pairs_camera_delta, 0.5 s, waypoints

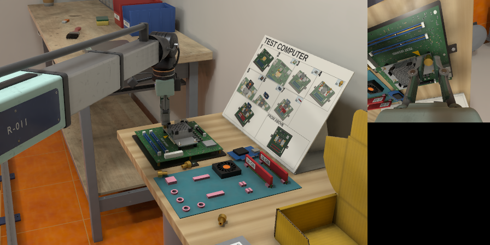R -56 -13 1376, 1 91 42, -12 -42 90, 19. Base. Camera 628, -1 -91 -42

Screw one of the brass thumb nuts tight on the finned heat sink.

position x=-2 y=+1 z=-2 rotation rx=+0.1 ry=-0.1 rz=+0.1 grip=-1 | base forward=+0 left=+0 turn_left=+0.1
